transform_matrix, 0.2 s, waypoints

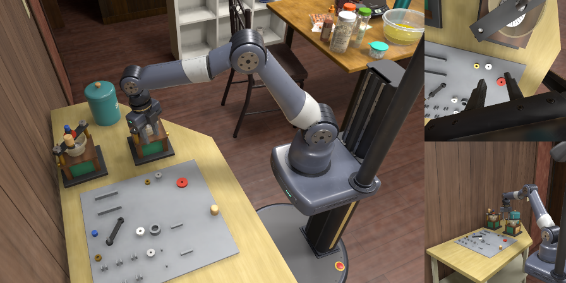R 582 -180 182, -8 6 -99, -82 -57 4, 38. Base. Camera 645 656 977, -22 -67 -71, -95 33 -1
matrix: 0.566 -0.820 -0.084 0.582 -0.819 -0.571 0.056 -0.180 -0.093 0.037 -0.995 0.182; gripper: 0.038
base: 0.000 0.000 0.000

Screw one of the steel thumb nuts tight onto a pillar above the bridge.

matrix: 0.828 -0.550 -0.110 0.583 -0.545 -0.835 0.074 -0.144 -0.133 -0.001 -0.991 0.083
